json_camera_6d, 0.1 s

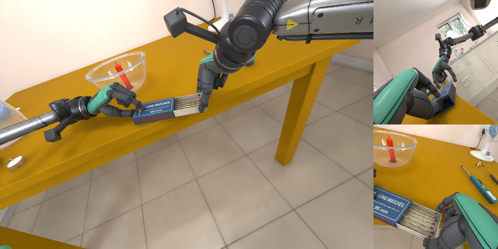R 36 -68 399, -18 72 67, -3 -68 73, 37, tips 15 10 124, 15 80 126, 6 44 66, -9 40 58, -21 40 53. L -126 -40 418, 91 29 28, -40 69 61, 0, tips 16 -38 123, 17 -55 124, 6 -45 63, -10 -43 56, -22 -42 51. Camera 993, -24 -71 -66
{"right": {"position": [0.036, -0.068, 0.399], "rotation": [-0.983, -0.114, -0.144, -0.027, -0.684, 0.729], "gripper": 0.037, "thumb": [0.015, 0.010, 0.124], "index": [0.015, 0.080, 0.126], "middle": [0.006, 0.044, 0.066], "ring": [-0.009, 0.040, 0.058], "little": [-0.021, 0.040, 0.053]}, "left": {"position": [-0.126, -0.040, 0.418], "rotation": [0.014, 0.666, -0.745, -0.405, 0.686, 0.605], "gripper": 0.000, "thumb": [0.016, -0.038, 0.123], "index": [0.017, -0.055, 0.124], "middle": [0.006, -0.045, 0.063], "ring": [-0.010, -0.043, 0.056], "little": [-0.022, -0.042, 0.051]}}

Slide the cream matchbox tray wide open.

{"right": {"position": [0.041, -0.069, 0.398], "rotation": [-0.983, -0.113, -0.143, -0.027, -0.683, 0.730], "gripper": 0.022, "thumb": [0.016, 0.022, 0.123], "index": [0.016, 0.068, 0.124], "middle": [0.006, 0.044, 0.064], "ring": [-0.010, 0.041, 0.058], "little": [-0.021, 0.040, 0.052]}, "left": {"position": [-0.126, -0.040, 0.418], "rotation": [0.014, 0.667, -0.745, -0.410, 0.684, 0.603], "gripper": 0.000, "thumb": [0.017, -0.047, 0.121], "index": [0.018, -0.044, 0.120], "middle": [0.006, -0.045, 0.064], "ring": [-0.010, -0.043, 0.056], "little": [-0.022, -0.042, 0.050]}}
